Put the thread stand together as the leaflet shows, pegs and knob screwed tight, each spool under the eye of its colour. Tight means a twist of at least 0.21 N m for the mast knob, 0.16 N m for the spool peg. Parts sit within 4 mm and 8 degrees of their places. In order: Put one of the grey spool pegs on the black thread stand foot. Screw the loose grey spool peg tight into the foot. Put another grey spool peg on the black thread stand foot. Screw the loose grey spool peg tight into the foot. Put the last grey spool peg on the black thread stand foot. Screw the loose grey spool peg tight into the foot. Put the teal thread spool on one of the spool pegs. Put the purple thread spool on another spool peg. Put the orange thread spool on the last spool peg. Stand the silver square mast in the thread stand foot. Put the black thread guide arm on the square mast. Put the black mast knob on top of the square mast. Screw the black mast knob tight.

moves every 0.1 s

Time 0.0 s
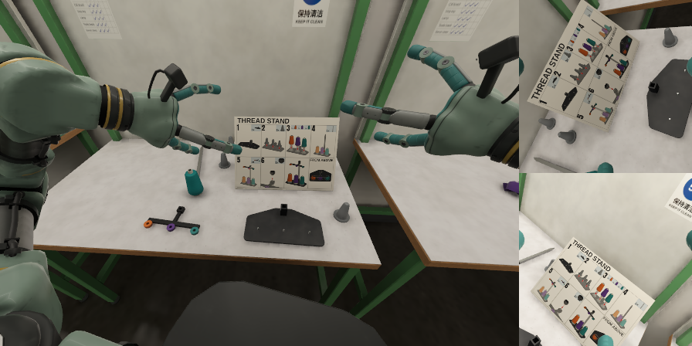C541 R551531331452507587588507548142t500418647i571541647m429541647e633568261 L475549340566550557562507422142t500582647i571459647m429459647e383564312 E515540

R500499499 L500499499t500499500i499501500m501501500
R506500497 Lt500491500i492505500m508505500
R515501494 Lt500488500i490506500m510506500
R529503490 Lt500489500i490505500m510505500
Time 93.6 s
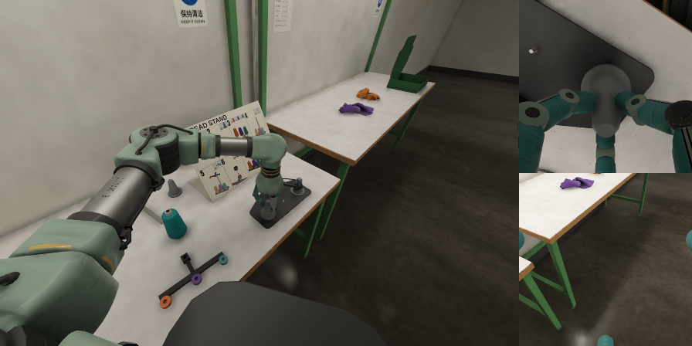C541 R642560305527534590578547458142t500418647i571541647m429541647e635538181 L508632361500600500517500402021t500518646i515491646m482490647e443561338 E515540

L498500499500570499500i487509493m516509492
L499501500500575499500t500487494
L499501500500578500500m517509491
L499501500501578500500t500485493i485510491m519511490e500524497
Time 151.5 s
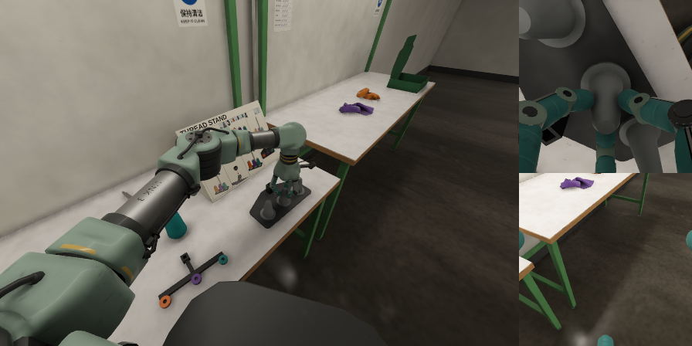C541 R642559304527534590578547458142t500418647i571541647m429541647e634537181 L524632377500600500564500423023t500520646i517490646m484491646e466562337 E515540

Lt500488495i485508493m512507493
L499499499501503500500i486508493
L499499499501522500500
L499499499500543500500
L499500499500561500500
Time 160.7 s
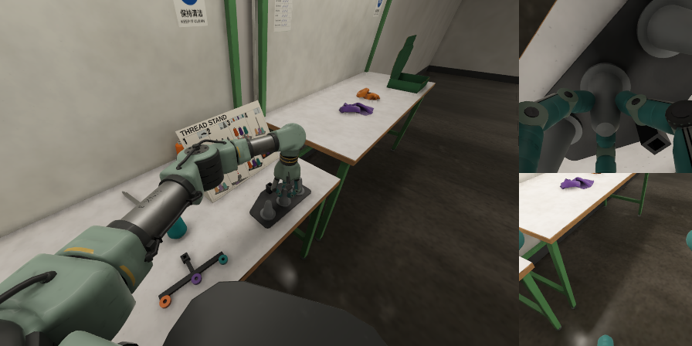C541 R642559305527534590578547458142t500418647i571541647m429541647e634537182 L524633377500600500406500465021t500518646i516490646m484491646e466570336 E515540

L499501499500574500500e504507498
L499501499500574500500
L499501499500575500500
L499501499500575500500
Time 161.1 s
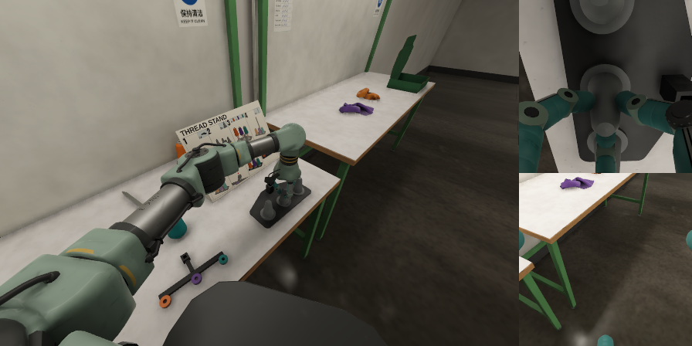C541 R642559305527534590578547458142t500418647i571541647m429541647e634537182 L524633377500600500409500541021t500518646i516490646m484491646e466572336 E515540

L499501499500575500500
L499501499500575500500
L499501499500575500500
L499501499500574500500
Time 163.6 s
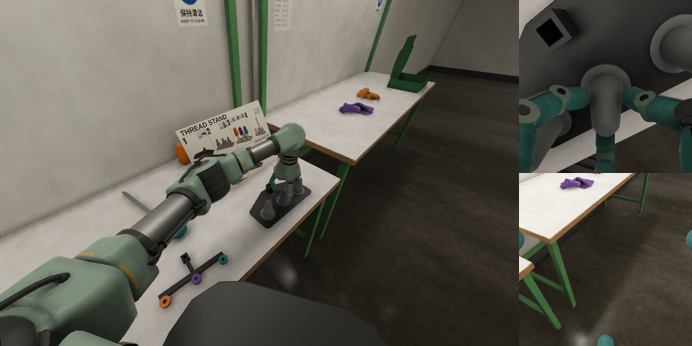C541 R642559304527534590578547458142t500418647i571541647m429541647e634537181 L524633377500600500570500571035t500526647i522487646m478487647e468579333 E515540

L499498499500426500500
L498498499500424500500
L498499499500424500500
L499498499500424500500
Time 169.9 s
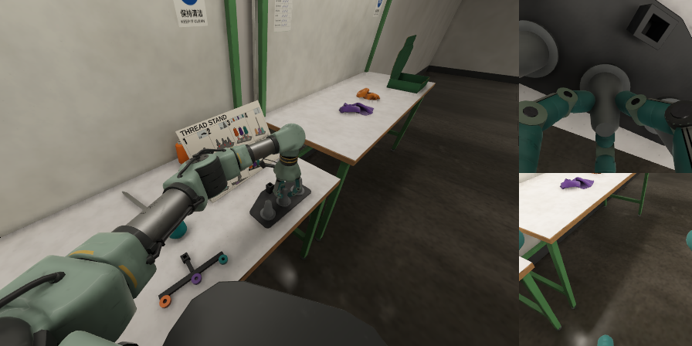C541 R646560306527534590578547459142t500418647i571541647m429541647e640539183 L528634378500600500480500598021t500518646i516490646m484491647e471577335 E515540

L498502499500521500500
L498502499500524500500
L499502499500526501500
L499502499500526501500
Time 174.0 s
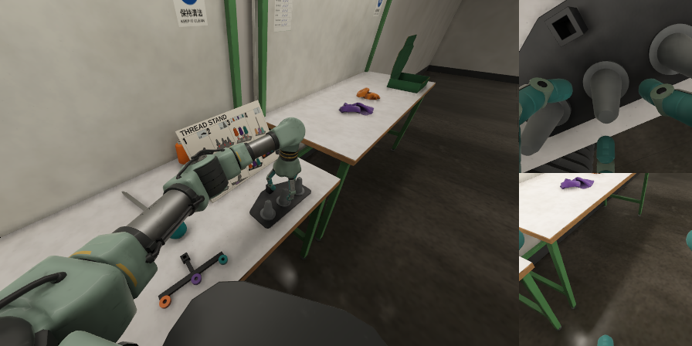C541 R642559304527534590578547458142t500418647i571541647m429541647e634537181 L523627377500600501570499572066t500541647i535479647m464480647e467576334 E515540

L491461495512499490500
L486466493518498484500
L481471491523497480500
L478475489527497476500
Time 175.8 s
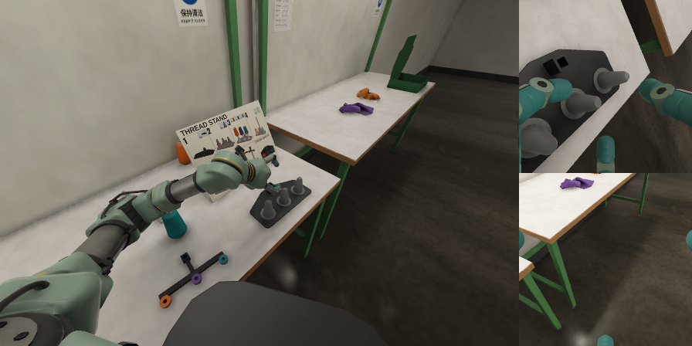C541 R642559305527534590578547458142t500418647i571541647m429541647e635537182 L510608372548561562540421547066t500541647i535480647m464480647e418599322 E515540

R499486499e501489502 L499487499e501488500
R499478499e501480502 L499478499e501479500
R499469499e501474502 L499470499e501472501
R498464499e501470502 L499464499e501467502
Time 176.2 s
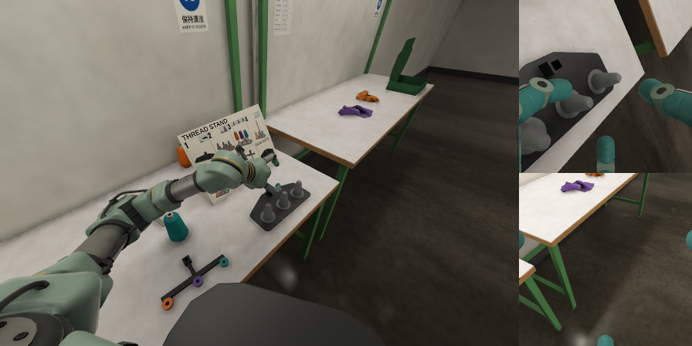C541 R641560307527534590578547459142t500418647i571541647m429541647e634539184 L508608374548561562539421547066t500541647i535480647m464480647e416601324 E515540

R498463499e501469502 L499463499e501466502
R499466499e501469502 L499466499e501468501
R499468499e501470502 L499468499e501470500
R499468499e501471502 L499469499e501470500
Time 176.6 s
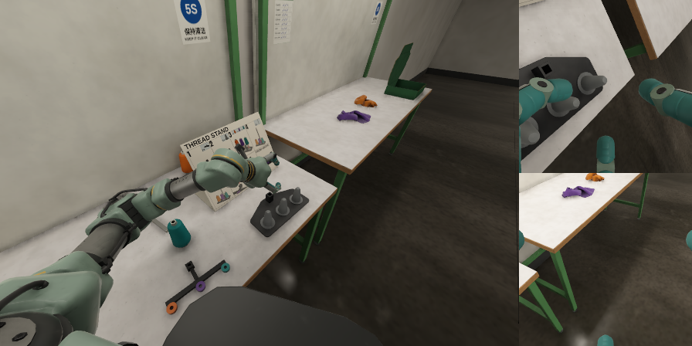C540 R638556307527534590578547458142t500418647i571541647m429541647e631536184 L506604374548562562540421547066t500541647i535480647m464480647e414597325 E515540

R499469499e501471502 L499469499e501470500
R498469499e501471502 L499469499e501470500
R498469499e501471502 L498469499e501470500
R498469499e501472502 L498469500e501470500
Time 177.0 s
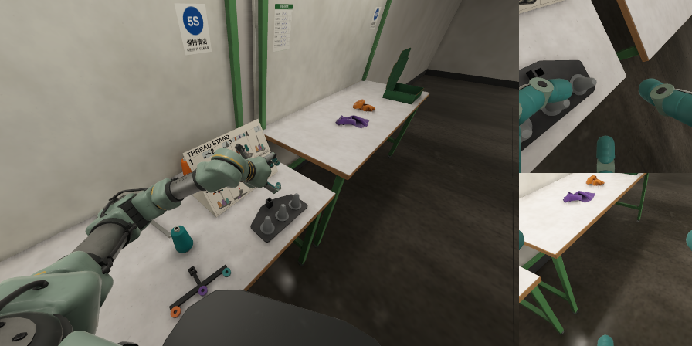C541 R641556303528534590577547458142t500418647i571541647m429541647e632536180 L509604371549562562540421547066t500541647i535480647m464480647e417597322 E515540

R499470499e502472502 L498471500e501471500
R499474499e502474502 L499475500e500475498
R499482499e502481503 L499483499e501482497
hold
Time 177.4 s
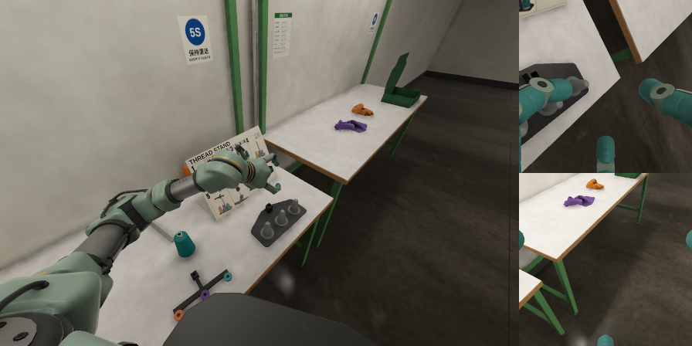C541 R641558303528534590577547458142t500418647i571541647m429541647e633537180 L509607371549561562540421547066t500541647i535480647m464480647e417598321 E515540

hold
hold
hold
hold
L497498499
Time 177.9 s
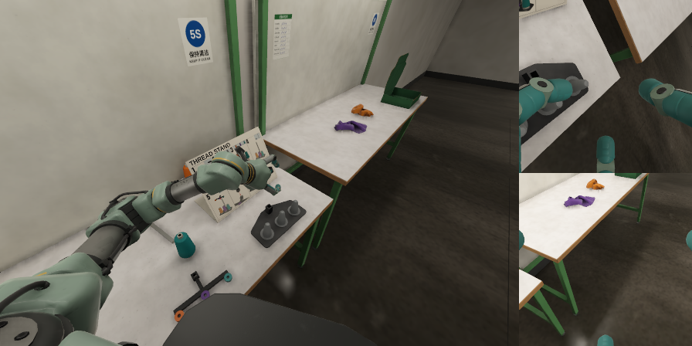C541 R641560303528534590577547458142t500418647i571541647m429541647e633538180 L509608371549562562540421547066t500541647i535480647m464480647e417599321 E515540

L489500496
L479502492
L465505487
L453507484500499500500
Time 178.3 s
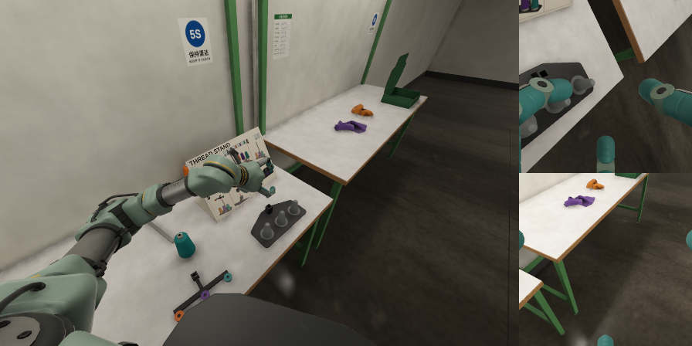C541 R641560303528534590577547458142t500418647i571541647m429541647e633538180 L503610368549561562540421547066t500541647i535480647m464480647e412599319 E515540

L443510480500498500500
L437513477501496500500
L434517476501492500500
L434519475501488499500e445495453
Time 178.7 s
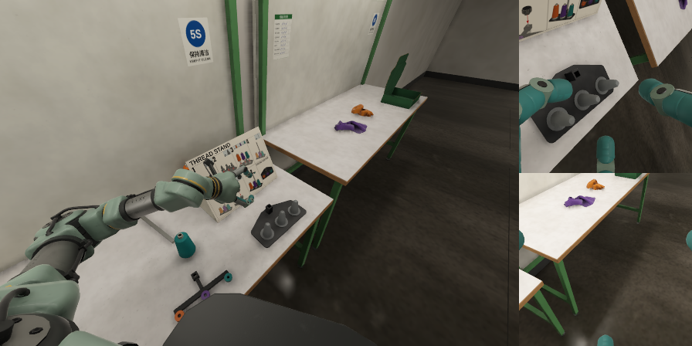C541 R641560303528534590578547458142t500418647i571541647m429541647e633538180 L484614362545561565537421548066t500541647i535480647m464480647e394597308 E515540

L434522475501484499500e451495452
L435524475501481499500e457495452
L436525476501480499500e461492453
L437526476501479499500e465489455
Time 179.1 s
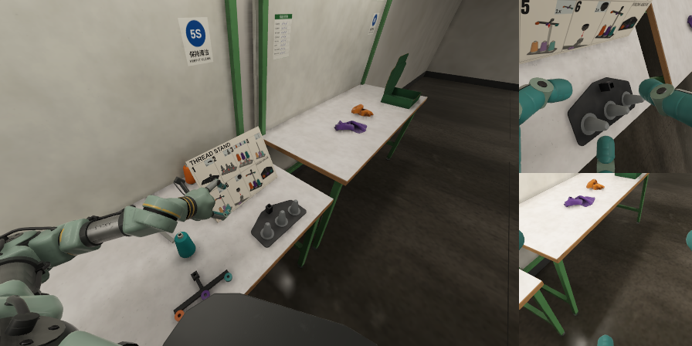C541 R641559303528534590578547458142t500418647i571541647m429541647e634538180 L464622355533560573526420554066t500541647i535480647m464480647e380595293 E515540

L437528477502478499500e469487457
L438531477502478499500
L440533477502478499500
L443533478501479499500
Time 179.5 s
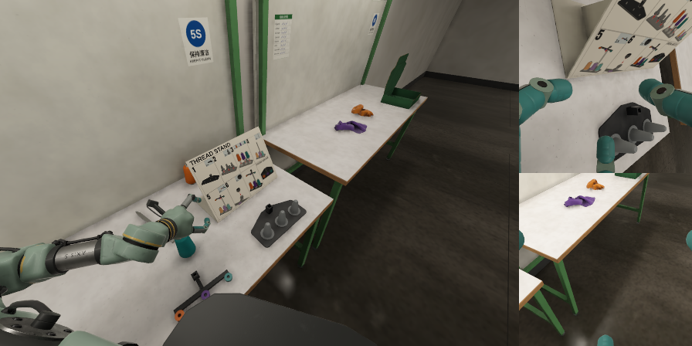C541 R641559303528534590578547458142t500418647i571541647m429541647e634538180 L445632349516558580512419557066t500541647i535480647m464480647e370591280 E515540

L451529481501481499500
L460523485501485500500
L470517489501489500500
L478512492501492500500
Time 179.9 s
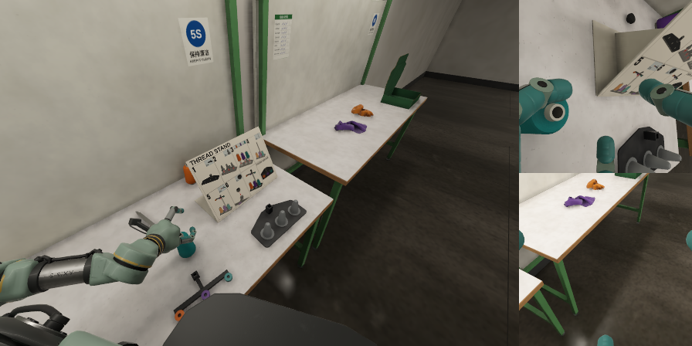C541 R641559303528534590578547458142t500418647i571541647m429541647e634538180 L432639345503557582502418557066t500541647i535480647m464480647e366588274 E515540

hold
L493503497500497500500
L497500498
hold
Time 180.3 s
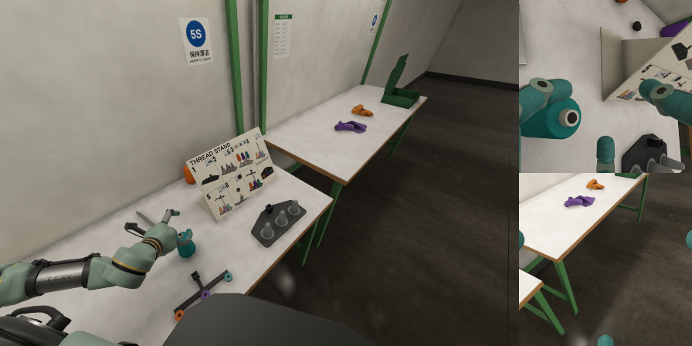C541 R641559303528534590578547458142t500418647i571541647m429541647e634538180 L430640344501557582500418557066t500541647i535480647m464480647e366587273 E515540

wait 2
L499506499
L499514499
L499525499
L500532499
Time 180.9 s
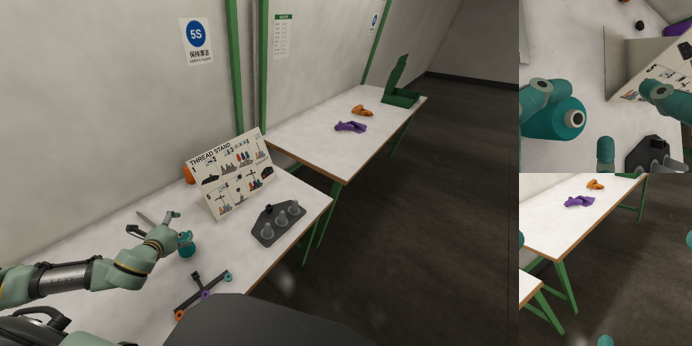C541 R641559303528534590578547458142t500418647i571541647m429541647e634538180 L429644344500557582500418557066t500541647i535480647m464480647e366589272 E515540

L500532499
L500528499
L500521499
L500515498
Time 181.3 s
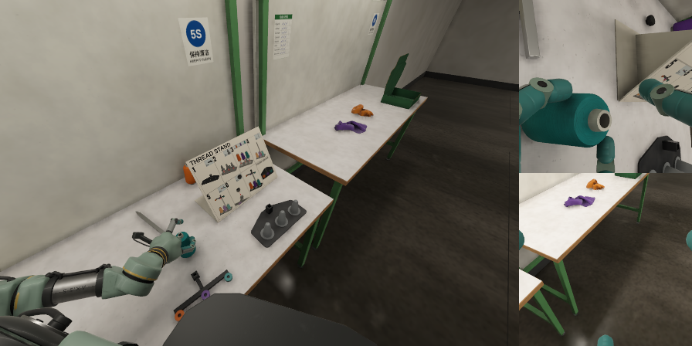C541 R641559303528534590578547458142t500418647i571541647m429541647e634538180 L430653344500557582500418557066t500541647i535480647m464480647e369595270 E515540

hold
L499504499
hold
hold
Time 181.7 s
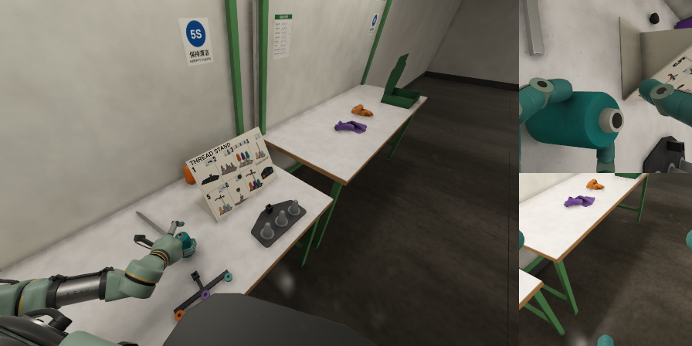C541 R641559303528534590578547458142t500418647i571541647m429541647e634538180 L430656344500557582500418557066t500541647i535480647m464480647e369597269 E515540

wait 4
L500498500
hold
hold
L500499499
hold
hold
Lt500495500i496503500m505503500
hold
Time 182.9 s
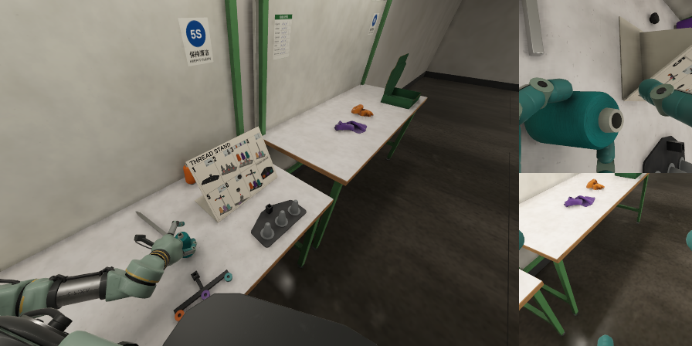C541 R641559303528534590578547458142t500418647i571541647m429541647e634538180 L430656344500557582500418557064t500540647i534480647m465480647e369597270 E515540

Lt500495500i495503500m505503500
Lt500495500i495502500m505503500
Lt500495500i495502500m505503500
Lt500495500i500500499m501500500
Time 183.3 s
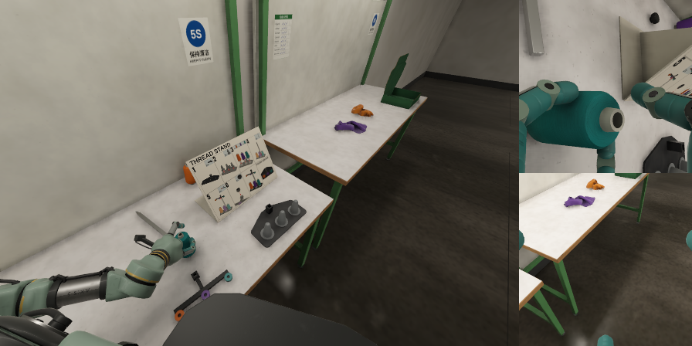C541 R641559303528534590578547458142t500418647i571541647m429541647e634538180 L430656344500557582500418557052t500533647i530483647m470483647e369597270 E515540

Lt500495500i500500499
Lt500495500
Lt500495500
Lt500495500
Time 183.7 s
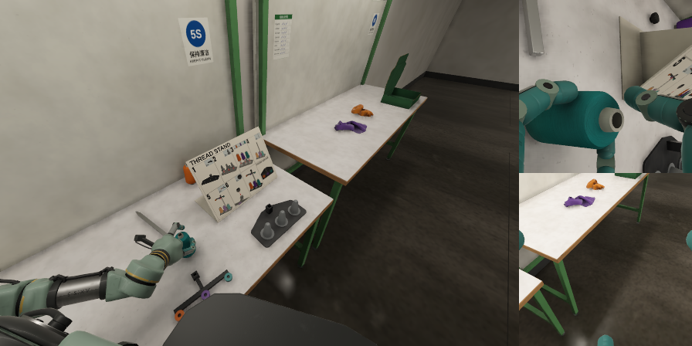C541 R641559303528534590578547458142t500418647i571541647m429541647e634538180 L430656344500557582500418557049t500526647i531482646m469483647e369597270 E515540

Lt500495500
Lt500495500
Lt500495500
Lt500495500
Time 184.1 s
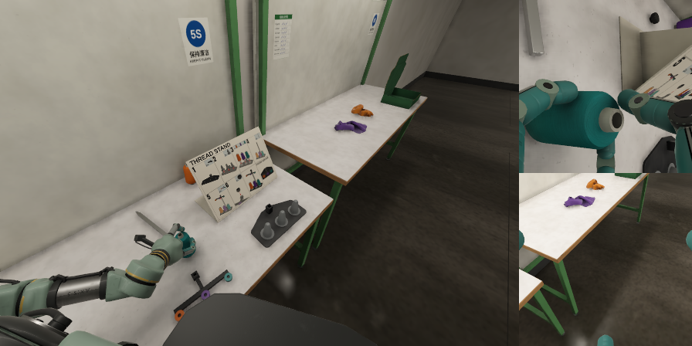C541 R641559303528534590578547458142t500418647i571541647m429541647e634538180 L430656344500557582500418557045t500520647i531482646m469483647e369597270 E515540

Lt500497500
Lt500496498i493503499m508504498
Lt500491495i487507496m515508495
Lt500488494i482510494m519511493
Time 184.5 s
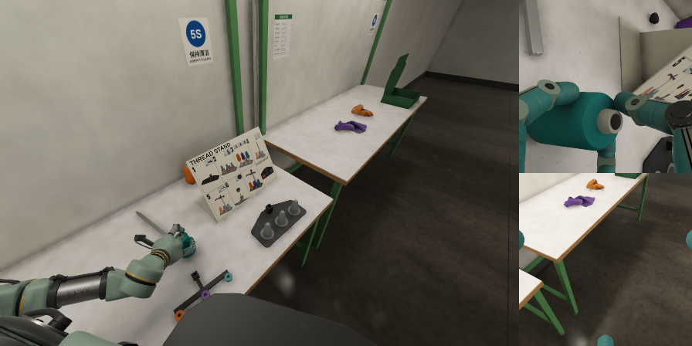C541 R641559303528534590578547458142t500418647i571541647m429541647e634538180 L430656344500557582500418557039t500517646i530483646m472485646e369597270 E515540

L499497499m517508494
L499492499m516506494
L502484501m516505494
L506475505500501500500t500492496i483509494
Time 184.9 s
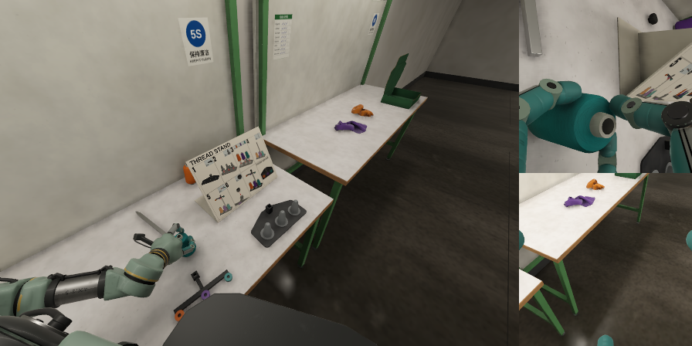C541 R641559303528534590578547458142t500418647i571541647m429541647e634538180 L430653344501557582500418557034t500513644i530485646m473487646e369596270 E515540

L517471513500503500500t500495498i482507494m516504495
L533473524499505501500
L547477534499507501500
L556480541498509501500i481506493m517504494
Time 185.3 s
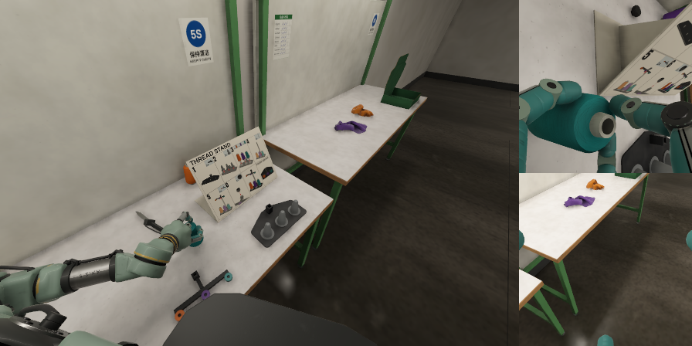C541 R642559303528534590578547458142t500418647i571541647m429541647e634538180 L440646352504558581504419558034t500513644i530485646m474486646e372599275 E515540

L559481544498509500500
L560481544498510500500
L561482543498510500500t500496498m517504494
L562483542499510500500i481505493
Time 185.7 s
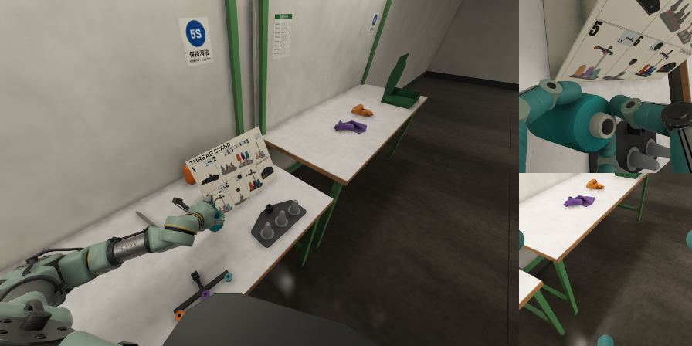C541 R641559303528534590577547458142t500418647i571541647m429541647e634538180 L459641365512560579510420559034t500513644i530485646m474486646e385609288 E515540

L563484542499510500500m517503494
L564485541499509500500
L565486540498509500500t500497498m518503494
L566487537498510500500
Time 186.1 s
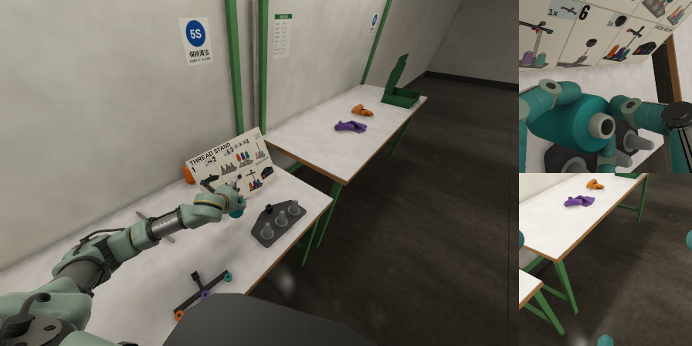C541 R641559303528534590577547458142t500418647i571541647m429541647e633538180 L479637378519561577516421559034t500512644i530485646m474486646e402613302 E515540

L567487534498510500500i481505494
L569487529499510500500t500498499
L571487525499509500500i481504493
L573489520499509500500
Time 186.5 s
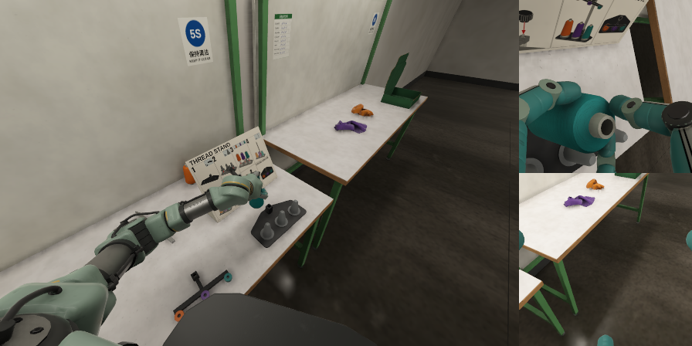C541 R641559303528534590577547458142t500418647i571541647m429541647e633538180 L500634387527563573522422559035t500513644i530485646m474486646e420612314 E515540

L574491515498509500500i480504493e565492524
L574493512498510501500e565491520
L572494508498509501500t501499500
L566496506499509500500m519502494
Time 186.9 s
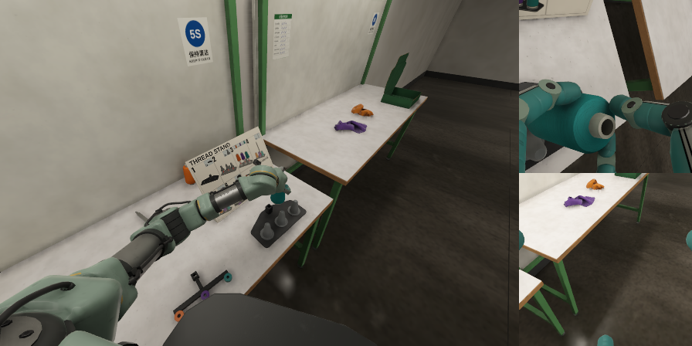C541 R641560303528534590577547458142t500418647i571541647m429541647e633538179 L524633391533565569529424558035t500513644i530484646m474486646e439609320 E515540

L556497504499507500500
L543498503499506500500m518502494
L532497502
L522498501500503500500
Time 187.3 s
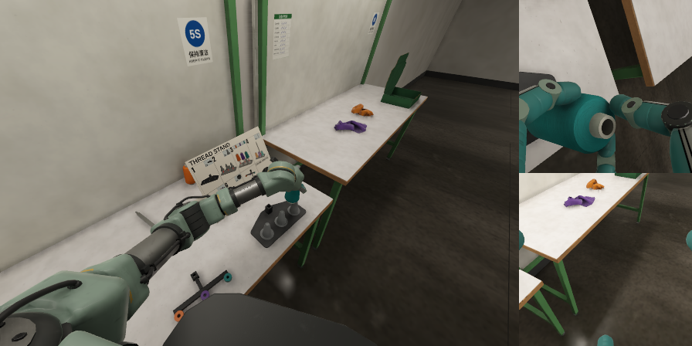C541 R641560303528534590577547458142t500418647i571541647m429541647e633538179 L538632392537566566532425557035t500513644i530484646m474485646e452606323 E515540

L515498500t501499500m519502494
Li480504493
Lt501500500i480503493
Lt501500500
Lt501500499
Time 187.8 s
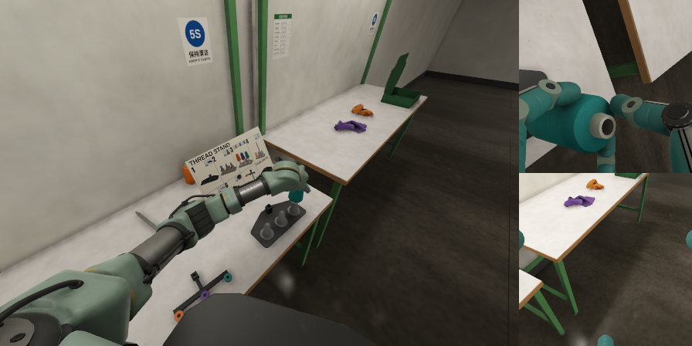C541 R641560303528534590577547458142t500418647i571541647m429541647e633538179 L541632392538566566533424556035t500513645i529484646m474485646e456605323 E515540

Lt501499499
Lt500493496i484508495m515508494
hold
hold
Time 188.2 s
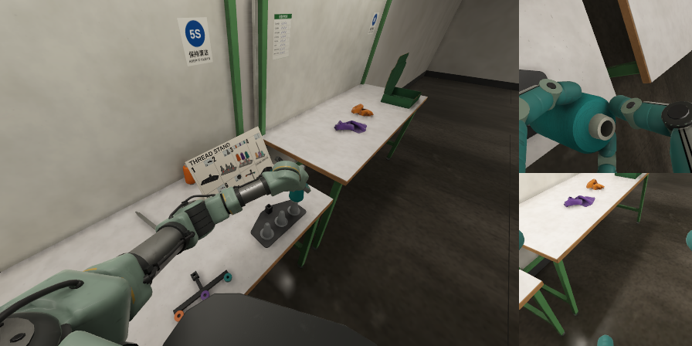C541 R641560303528534590577547458142t500418647i571541647m429541647e633538179 L541632392538565566533424556034t500512643i529485646m473487646e456605323 E515540

L498498498t500495498i484506495m516506494
hold
hold
L498498499
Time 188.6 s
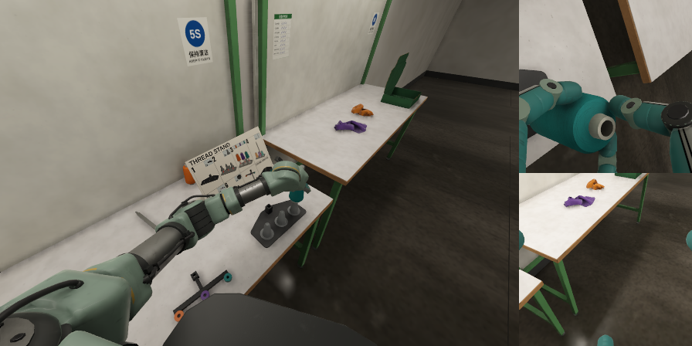C541 R641560303528534590577547458142t500418647i571541647m429541647e633538179 L541632392538565566533424556034t500512644i529485646m473487646e456605323 E515540

Lm517505494
hold
Li483506494
L499499499499500500500
L500502500498500500500
L501507501496500501500m517505494
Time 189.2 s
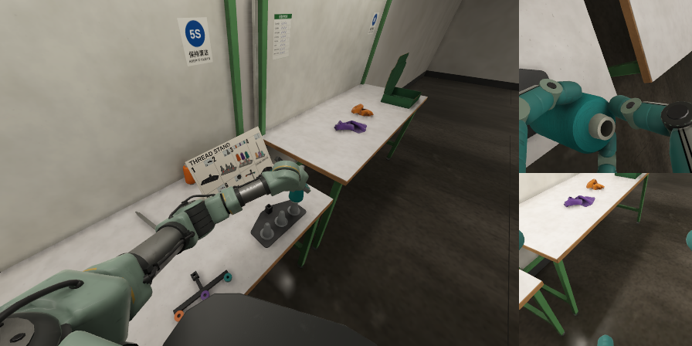C541 R641560303528534590577547458142t500418647i571541647m429541647e633538179 L541633392537566565533425557034t500512644i529485646m473486646e456605323 E515540

L501516501i483505494
L501524500497500501500
L500530500
L499532499m517504494
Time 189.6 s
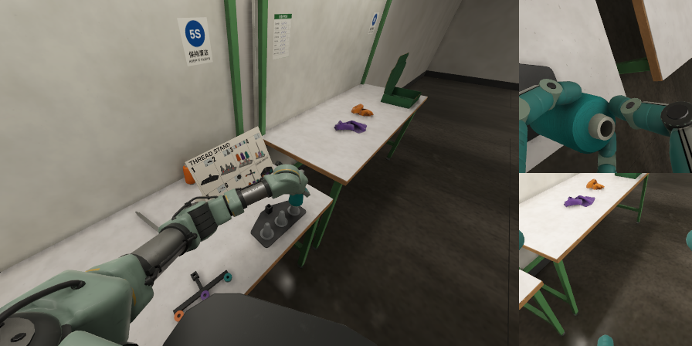C541 R641560303528534590577547458142t500418647i571541647m429541647e633538179 L541640393537569563534427560034t500512644i529485646m473486646e457606322 E515540

L499530499
L498527499i482505494
L498521499t500496498
L498515499
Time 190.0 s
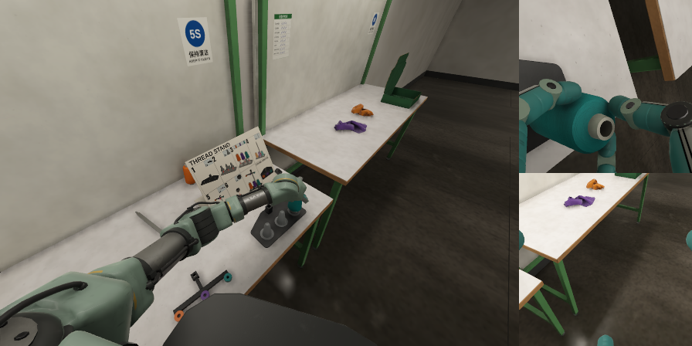C541 R641560303528534590577547458142t500418647i571541647m429541647e633538179 L541649393537569563534427560034t500512644i529485646m473486646e458608320 E515540

L499511498
L499507498
hold
L499501499m518504494
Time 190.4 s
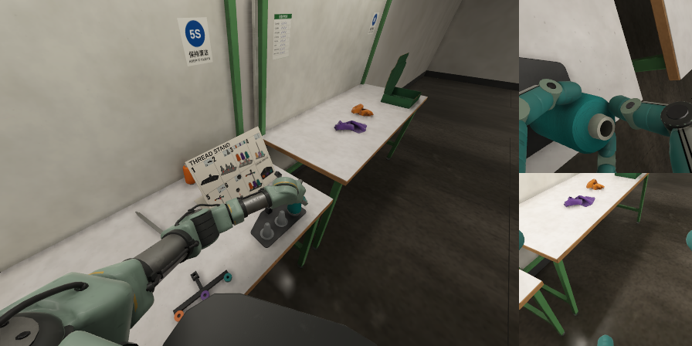C541 R641560303528534590577547458142t500418647i571541647m429541647e633538179 L541652393537569563534427560034t500512644i530485646m474486646e459609320 E515540

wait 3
Lt500498499i490502497m509502497
Lt500499500i499500500m501500500
Lt500501500i501499500m499499500
Lt500503500i502499500m498498500
Lt500504500i503498500m497498500
Lt500514501i506495500m493495500
